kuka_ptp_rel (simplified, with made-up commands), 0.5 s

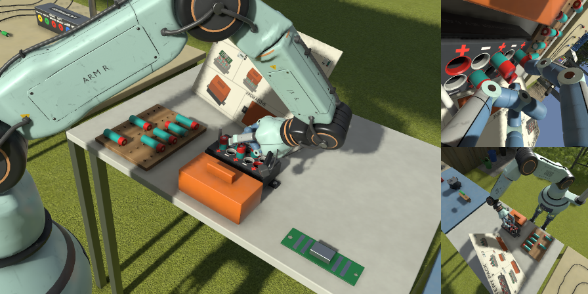R joints 35 48 86 49 79 -148, 469 -133 85, 8 78 -62, 5 61 79, 33, tips 0 28 103, 21 11 146, -20 11 147. Torso joints 271. Base. Camera -210 -535 662, 66 45 -60, 60 -80 6

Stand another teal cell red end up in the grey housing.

PTP_REL {A1 -23.62, A2 -10.26, A3 -1.40, A4 -32.73, A5 -6.92, A6 41.10}
GRIP(33.2)
